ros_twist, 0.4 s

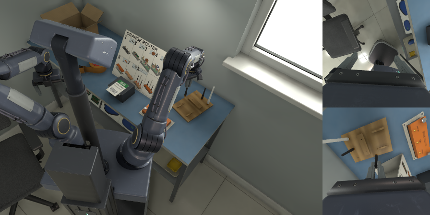R 499 -372 156, 1 0 -100, -54 84 -1, 7. L 279 299 213, 0 0 -100, 41 -91 0, 110. Base. Camera -443 -239 1119, 62 0 -79, 11 -99 8

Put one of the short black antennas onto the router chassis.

right_twist: {linear: {x: -0.102, y: 0.117, z: 0.017}, angular: {x: 0.00, y: 0.01, z: 1.63}}
right_gripper: {position: 0.000}
left_twist: {linear: {x: 0.000, y: 0.000, z: 0.000}, angular: {x: 0.00, y: 0.00, z: 0.00}}
left_gripper: {position: 0.110}
cmd_vel: {linear: {x: 0.000, y: 0.000}, angular: {z: 0.000}}
